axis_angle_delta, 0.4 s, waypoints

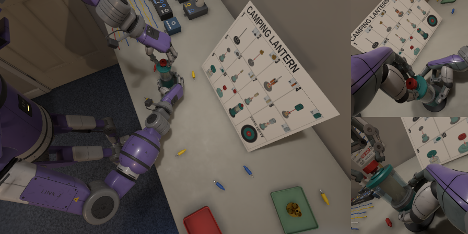R 521 -5 53, -1 95 -33, 100 1 0, 49, tips 16 14 124, 24 78 126, 6 78 125, -10 43 56. L 519 1 162, 1 1 -100, -87 50 0, 31, tips 15 -24 124, 24 -69 125, 7 -70 125, -10 -40 66. Base. Camera 457 -393 681, 5 32 -94, 93 -37 -8

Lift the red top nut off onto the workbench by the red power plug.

right position: -0.1 0.0 -0.2; rotation: -0.68 0.70 0.21 0.2; gripper: 3.4; thumb: 0.0 2.8 -0.6; index: -0.2 -1.4 -0.2; middle: 0.0 -1.4 -0.3; ring: 0.0 -0.1 0.1
left position: 0.2 -0.1 0.0; rotation: -0.02 0.02 -1.00 32.4; gripper: 2.0; thumb: 0.0 -0.5 0.0; index: -0.1 0.5 0.0; middle: 0.0 0.5 0.0; ring: 0.0 0.0 0.0
